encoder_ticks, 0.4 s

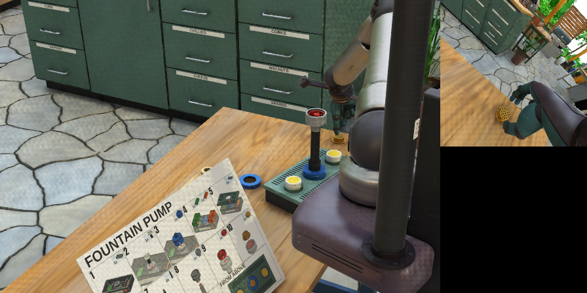R joints 62 68 24 74 89 -27 -90, 483 -507 52, 0 0 -100, 37 -93 0, 44, tips 15 17 124, 24 76 126, 6 76 125, -10 40 66, -21 39 59. Torso joints 742. Base. Camera -495 982 1017, 61 -61 -50, -73 -68 -4
2756,2821,2317,2888,3060,1745,1020,44,15,17,124,24,76,126,6,76,125,-10,40,66,-21,39,59,742,0,0,2048

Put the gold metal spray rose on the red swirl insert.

2749,2868,2309,2866,3006,1753,1068,45,15,18,124,23,77,126,7,76,125,-10,40,67,-21,39,59,742,0,0,2048
